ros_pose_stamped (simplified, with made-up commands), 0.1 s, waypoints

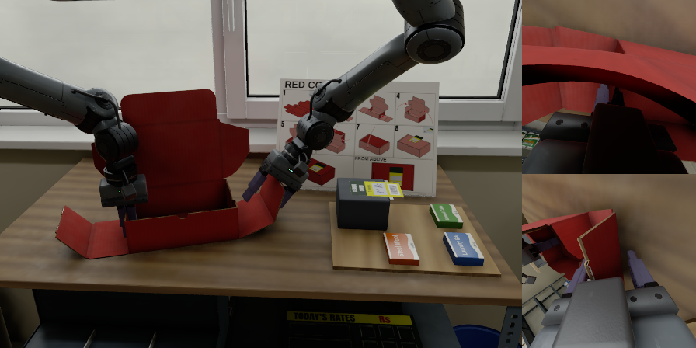R 348 -182 45, -4 62 -79, 6 -78 -62, 66. L 331 118 16, 0 0 -100, 7 -100 0, 7. Base. Camera -638 -25 561, 90 -15 -41, -16 -99 -1
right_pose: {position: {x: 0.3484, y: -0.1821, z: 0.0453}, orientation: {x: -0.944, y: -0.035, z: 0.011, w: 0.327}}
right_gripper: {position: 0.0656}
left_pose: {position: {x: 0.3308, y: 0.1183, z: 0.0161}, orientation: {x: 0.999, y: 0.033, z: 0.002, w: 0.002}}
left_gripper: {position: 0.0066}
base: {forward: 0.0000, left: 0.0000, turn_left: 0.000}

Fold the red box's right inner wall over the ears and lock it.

right_pose: {position: {x: 0.3476, y: -0.1678, z: 0.0430}, orientation: {x: -0.949, y: -0.033, z: 0.012, w: 0.314}}
right_gripper: {position: 0.0936}
left_pose: {position: {x: 0.3290, y: 0.1213, z: 0.0088}, orientation: {x: 0.999, y: 0.035, z: 0.004, w: 0.001}}
left_gripper: {position: 0.0000}
base: {forward: 0.0002, left: -0.0002, turn_left: 0.000}
